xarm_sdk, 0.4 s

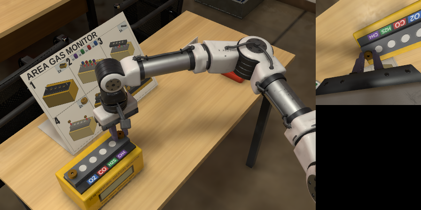R 777 103 141, 1 1 -100, 25 97 1, 23. Base. Camera 276 502 925, 45 -51 -73, -77 -63 -4
arm.set_servo_cartesian([777.4, 103.4, 140.6, 179.4, 0.3, 165.8])
arm.set_gripper_position(180)
base.move(0.0, 0.0, 0.0)

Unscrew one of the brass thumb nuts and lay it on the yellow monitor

arm.set_servo_cartesian([776.7, 102.9, 140.7, 180.0, 1.0, 221.8])
arm.set_gripper_position(95)
